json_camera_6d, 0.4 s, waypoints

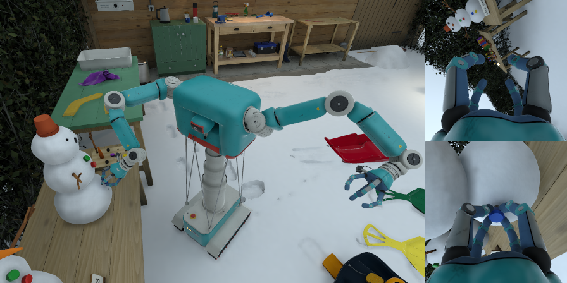R -526 194 1107, -78 60 16, 62 77 16, 21, tips 0 -15 121, 17 0 122, 0 19 122, -17 0 122. L 487 184 763, -82 57 -6, 21 40 89, 56, tips 0 34 123, 34 0 123, 0 -35 123, -35 0 123. Base. Camera 1028, 1 -78 -62
{"right": {"position": [-0.526, 0.194, 1.107], "rotation": [0.025, -0.227, 0.973, 0.621, 0.767, 0.163], "gripper": 0.021, "thumb": [0.000, -0.015, 0.121], "index": [0.017, 0.000, 0.122], "middle": [0.000, 0.019, 0.122], "ring": [-0.017, 0.000, 0.122]}, "left": {"position": [0.487, 0.184, 0.763], "rotation": [-0.530, -0.722, 0.444, 0.206, 0.398, 0.894], "gripper": 0.056, "thumb": [0.000, 0.034, 0.123], "index": [0.034, 0.000, 0.123], "middle": [0.000, -0.035, 0.123], "ring": [-0.035, 0.000, 0.123]}, "base": [0.000, 0.000, 0.000]}

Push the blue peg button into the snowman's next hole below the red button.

{"right": {"position": [-0.547, 0.209, 1.111], "rotation": [0.024, -0.227, 0.974, 0.620, 0.767, 0.164], "gripper": 0.006, "thumb": [0.000, 0.011, 0.102], "index": [-0.022, 0.001, 0.089], "middle": [0.000, -0.020, 0.088], "ring": [0.022, 0.002, 0.089]}, "left": {"position": [0.485, 0.185, 0.762], "rotation": [-0.531, -0.722, 0.443, 0.208, 0.396, 0.894], "gripper": 0.056, "thumb": [0.000, 0.034, 0.123], "index": [0.034, 0.000, 0.123], "middle": [0.000, -0.035, 0.124], "ring": [-0.035, 0.000, 0.123]}, "base": [0.000, 0.000, 0.000]}
